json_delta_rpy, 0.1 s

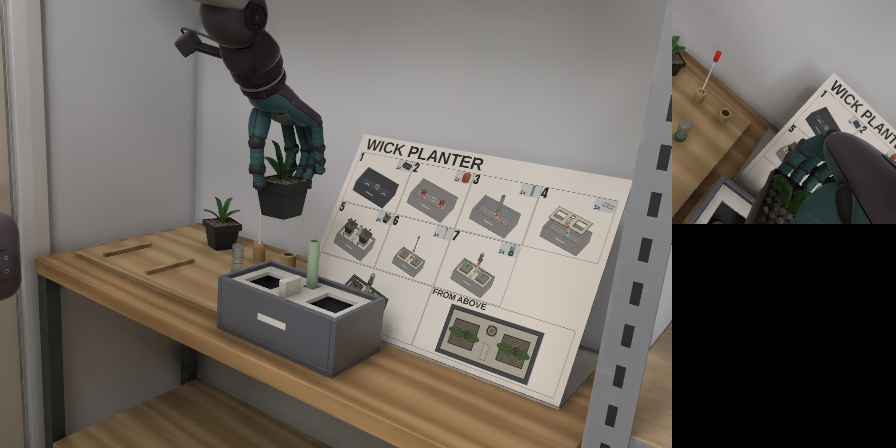R 500 -176 223, 0 0 -100, 98 -19 0, 52, tips 16 13 124, 21 81 125, 4 81 125, -12 80 121, -28 90 109. Base. Camera -313 -588 410, 90 35 -26, 38 -92 7

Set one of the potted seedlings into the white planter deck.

{"arm": {"position": {"x": -6.4, "y": -19.8, "z": 1.0}, "rotation": {"roll": 0.0, "pitch": 0.0, "yaw": -0.6}, "grip": 0.39}}
